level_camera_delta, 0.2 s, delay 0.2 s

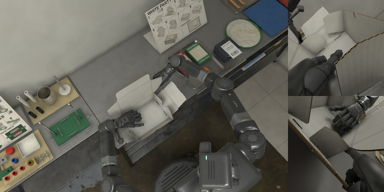R 26 1415 692, -18 98 8, -75 -9 -65, 62, tips 15 16 107, 26 143 98, 6 44 75, -10 40 66, -21 39 60. L -138 1446 459, 15 98 13, -81 20 -55, 0, tips 65 -95 80, 23 -81 105, 5 -87 111, -13 -78 106, -32 -69 91. Base. Camera 2261, -5 91 40, 100 5 0

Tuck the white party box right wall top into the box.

R509498508501504498500t500500500i500500499m500500500r500500500l500499500 L506514499501500495500t500500499i500500500m500496505r500500500l500500500 B500500500
